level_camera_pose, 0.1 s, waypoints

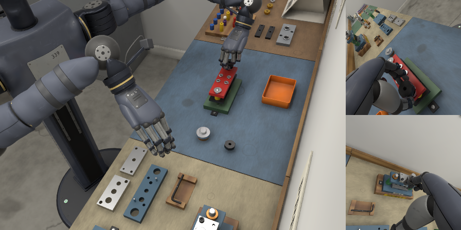R -106 603 486, 0 100 0, 68 0 -73, 96, tips 15 -12 123, 21 106 124, 4 106 125, -13 107 122, -28 104 102. L 134 800 959, 0 100 -1, 62 1 78, 33, tips 16 -22 125, 24 -70 125, 6 -69 125, -10 -40 66, -21 -39 60. Camera 915, -7 74 66, 100 10 0
R473651372500600500568500427096t500500500i500500500m500500500r500500500l500500500 L533700490500600499562501578033t500500500i500500500m500500500r500500500l500500500

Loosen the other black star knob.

L533700490500600500504500600015t501474492i498511497m499509496r500500495l501499496
